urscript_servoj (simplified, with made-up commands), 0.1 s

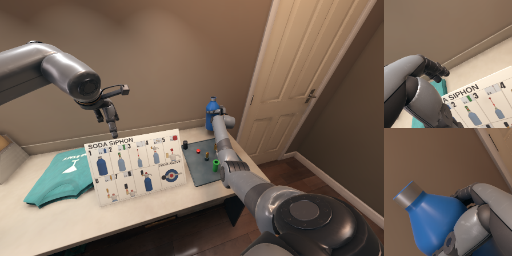R joints 43 20 35 51 7 -18 69, 787 -576 216, 94 24 -23, 24 -97 -1, 93, tips 17 -9 123, 29 101 124, 6 101 125, -17 100 121. L joints 96 51 -65 86 -107 83 -124, 607 23 383, 0 0 -100, -100 0 0, 96, tips 17 13 122, 29 -106 123, 6 -107 125, -13 -40 67. Torso joints 738. Base. Head -29 35. Camera 129 -43 649, 72 -39 -58, -48 -88 0
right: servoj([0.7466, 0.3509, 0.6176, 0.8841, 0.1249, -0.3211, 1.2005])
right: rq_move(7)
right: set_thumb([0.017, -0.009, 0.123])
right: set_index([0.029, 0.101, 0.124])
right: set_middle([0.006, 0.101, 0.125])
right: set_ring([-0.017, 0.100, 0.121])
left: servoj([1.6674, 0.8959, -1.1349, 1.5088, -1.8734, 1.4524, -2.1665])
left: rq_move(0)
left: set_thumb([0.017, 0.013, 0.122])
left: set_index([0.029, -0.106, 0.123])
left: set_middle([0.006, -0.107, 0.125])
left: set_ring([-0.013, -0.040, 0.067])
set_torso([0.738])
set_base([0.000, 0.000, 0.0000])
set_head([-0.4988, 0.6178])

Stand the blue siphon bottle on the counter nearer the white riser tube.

right: servoj([0.7602, 0.3467, 0.6452, 0.8035, 0.0911, -0.2456, 1.1968])
right: rq_move(47)
right: set_thumb([0.021, 0.035, 0.125])
right: set_index([0.027, 0.078, 0.127])
right: set_middle([0.006, 0.088, 0.125])
right: set_ring([-0.017, 0.091, 0.122])
left: servoj([1.6667, 0.9007, -1.1337, 1.5151, -1.8721, 1.4532, -2.1647])
set_base([0.000, 0.000, 0.0001])
